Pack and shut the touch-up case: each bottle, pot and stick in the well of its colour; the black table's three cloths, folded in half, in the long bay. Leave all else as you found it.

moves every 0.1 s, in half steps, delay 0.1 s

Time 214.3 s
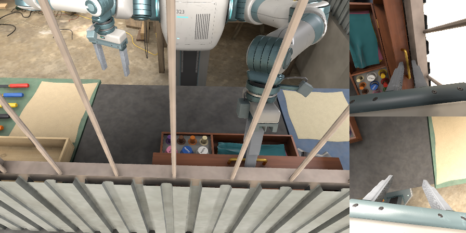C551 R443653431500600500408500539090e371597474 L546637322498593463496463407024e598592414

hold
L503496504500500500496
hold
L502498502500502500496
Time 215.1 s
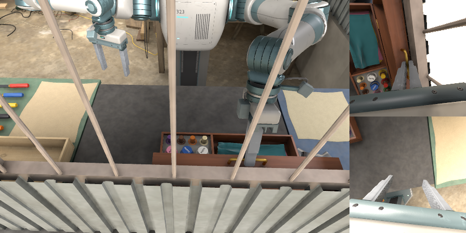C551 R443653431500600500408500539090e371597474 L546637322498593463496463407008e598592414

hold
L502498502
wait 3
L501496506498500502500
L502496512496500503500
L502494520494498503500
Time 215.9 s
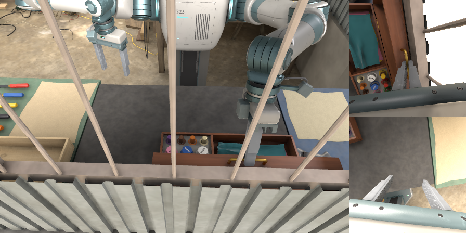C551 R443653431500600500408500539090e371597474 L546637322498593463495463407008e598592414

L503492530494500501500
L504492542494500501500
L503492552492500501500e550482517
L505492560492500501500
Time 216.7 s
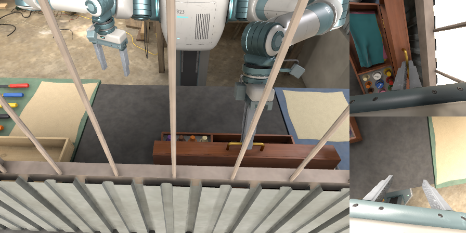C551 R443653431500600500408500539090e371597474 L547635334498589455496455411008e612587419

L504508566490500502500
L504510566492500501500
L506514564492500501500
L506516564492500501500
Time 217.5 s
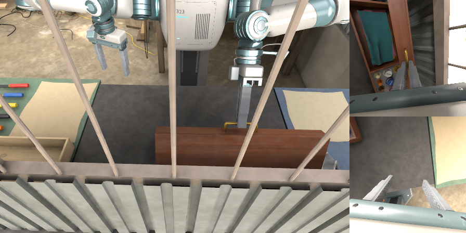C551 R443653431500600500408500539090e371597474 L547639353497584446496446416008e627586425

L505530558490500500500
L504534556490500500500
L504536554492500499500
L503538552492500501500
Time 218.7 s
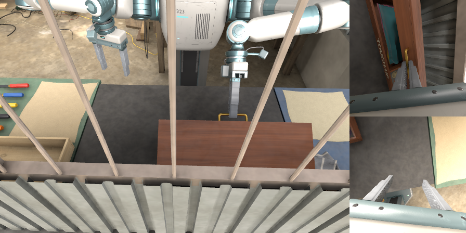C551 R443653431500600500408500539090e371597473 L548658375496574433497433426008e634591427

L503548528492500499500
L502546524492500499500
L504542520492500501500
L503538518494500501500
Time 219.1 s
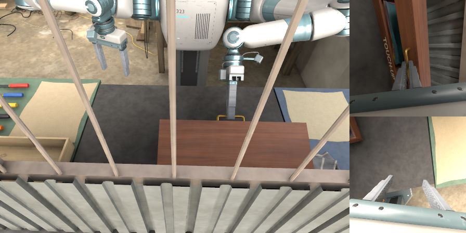C551 R443653431500600500408500539090e371597473 L549665380496571429497429429008e633596424

L503534514494500501500
L502528512e492518489
L502524510496500499500
L503518508
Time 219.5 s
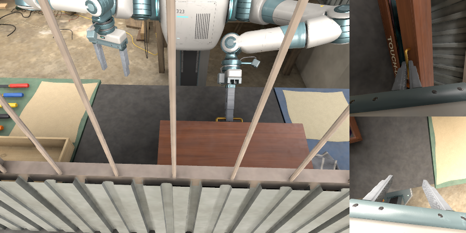C551 R443653431500600500408500539090e371597473 L549671382496568427498427432008e632601422

L503514506
hold
hold
hold
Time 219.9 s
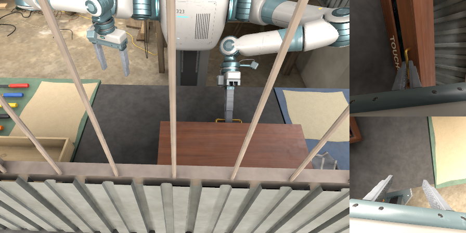C551 R443653431500600500408500539090e371597473 L549674383496567426498426433008e631602421

hold
L502500502
L503502504498500500500
L501506504
L501508506
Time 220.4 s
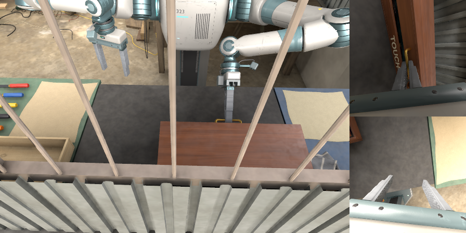C551 R443653431500600500408500539090e371597473 L549674383496567426498426433008e631603421

L501508506498500500500
L501510506
L501508504
L501508504498500500500
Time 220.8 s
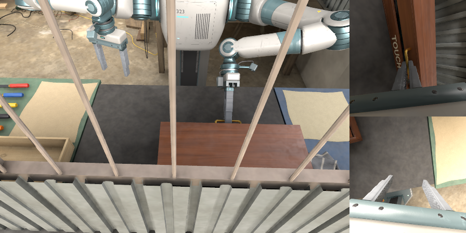C551 R443653431500600500408500539090e371597473 L549676383496566425498425434008e631604420

L501508504
L501510504
L501510504498500500500
L501508504
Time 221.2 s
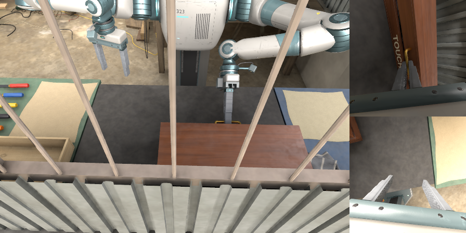C551 R444653431500600500408500539090e371597473 L549678383496566425498425434008e630606419

L501508504
L501508504498500500500
L501508504
L501508504
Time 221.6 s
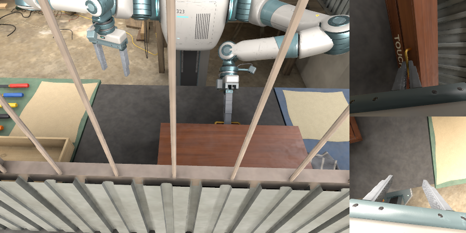C551 R444653431500600500408500539090e371597473 L549679384496565424498424435008e630607419

L501508504498500500500
L501508504
L501510504
L501508504
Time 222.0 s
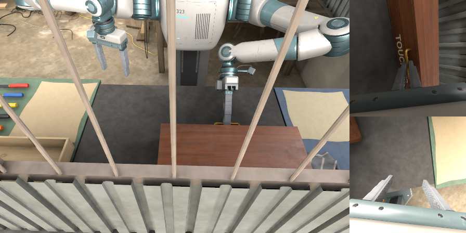C551 R444653431500600500408500539090e371597473 L549681384496564423498423436008e629609418

L501508504
hold
hold
L500498502
hold
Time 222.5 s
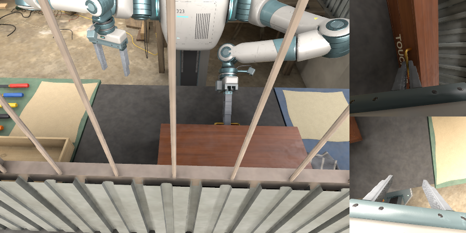C551 R444653431500600500408500539090e371597473 L549681384496563423498422437008e629610418

hold
hold
L500498502500500500500
hold
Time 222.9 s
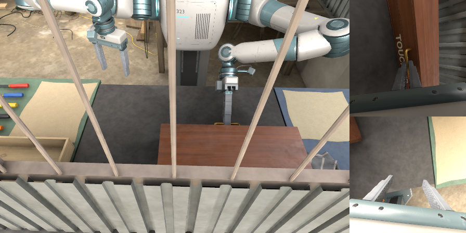C551 R444653431500600500408500539090e371597473 L549681384496564423498423436008e629610418

L500498502500500500512
hold
hold
hold
hold
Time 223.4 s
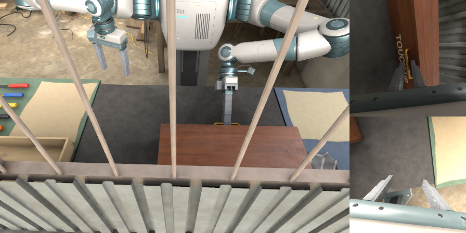C551 R443653431500600500408500539090e371597473 L549681384496564423498423436020e629610418

hold
L502492510
L504484520500500500503
L506468535504500499500
L512452545510500498509
L525438546520502496500
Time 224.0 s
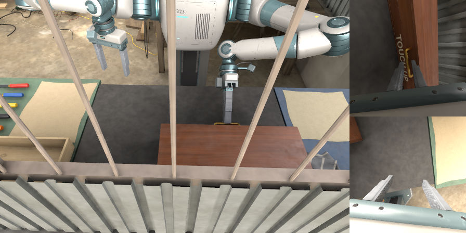C551 R443653431500600500408500539090e371597473 L549679387496565424498424435032e629608418

L539428544530504495515
L554428537535508494500e583424578
L565430533539510493516e596432590
L572436529539514493500e597450594
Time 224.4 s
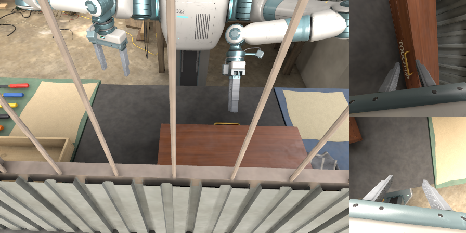C551 R443653431500600500408500539090e371597473 L555668393497575434494434425060e637598425

L576440527539516491515
L578440524537516491500
L580440524537518489516
L580440524537518489500
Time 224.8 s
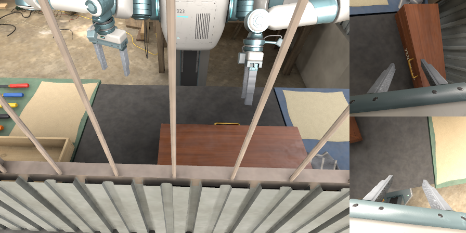C551 R444653431500600500408500539090e371597473 L567659397496587451485451414091e651591439

L578440526537518489512
L574444525535516492500
L567448522533514492504e523490534
L554458519525512493500
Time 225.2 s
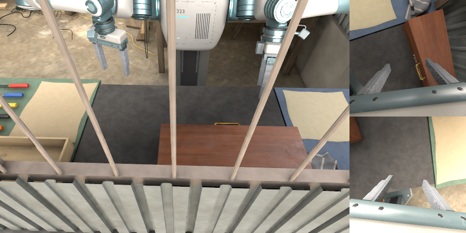C551 R444653431500600500408500539090e371597473 L578650400497595469474469408110e660590449

L539468513519508494500
L524480510
L511490506506502497500
hold
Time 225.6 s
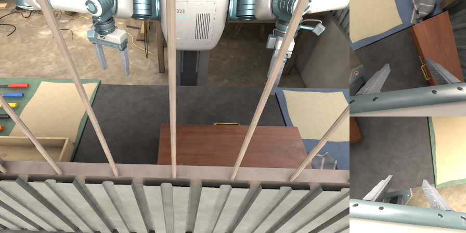C551 R444653431500600500408500539090e371597473 L584646402498598479470479407110e662589452

hold
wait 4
L500498500
hold
hold
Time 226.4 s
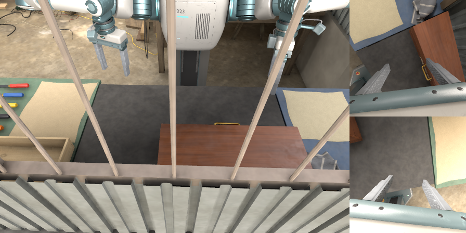C551 R444653431500600500408500539090e371597473 L585646402499598479469480407110e662589452

hold
hold
hold
hold
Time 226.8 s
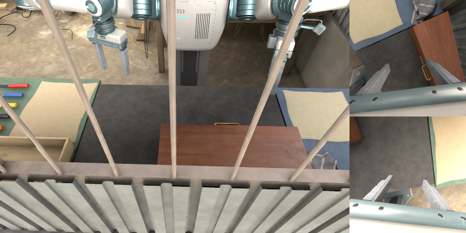C551 R444653431500600500408500539090e371597473 L585646402499598479469480407110e661589452

hold
hold
hold
hold
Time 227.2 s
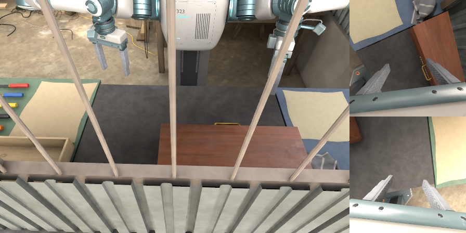C551 R444653431500600500408500539090e371597473 L585646402499598479469480407110e661589452

done
